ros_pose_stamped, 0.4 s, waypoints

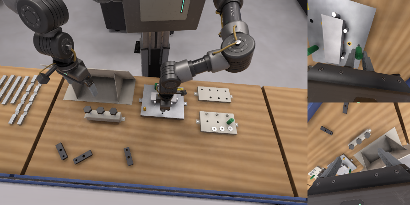R 431 -361 333, 0 0 -100, -56 -83 0, 110. L 435 -19 95, 0 0 -100, 98 -18 0, 21. Base. Camera 811 -139 857, -47 8 -88, 11 99 3
right_pose: {position: {x: 0.4305, y: -0.3608, z: 0.3329}, orientation: {x: -0.955, y: 0.295, z: -0.001, w: 0.001}}
right_gripper: {position: 0.1100}
left_pose: {position: {x: 0.4352, y: -0.0186, z: 0.0954}, orientation: {x: 0.769, y: 0.639, z: -0.002, w: 0.002}}
left_gripper: {position: 0.0211}
base: {forward: 0.0000, left: 0.0000, turn_left: 0.000}

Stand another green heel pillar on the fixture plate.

right_pose: {position: {x: 0.4304, y: -0.3603, z: 0.3330}, orientation: {x: -0.957, y: 0.289, z: -0.001, w: 0.001}}
left_pose: {position: {x: 0.4357, y: -0.0185, z: 0.0723}, orientation: {x: 0.769, y: 0.639, z: 0.000, w: 0.001}}
left_gripper: {position: 0.0002}
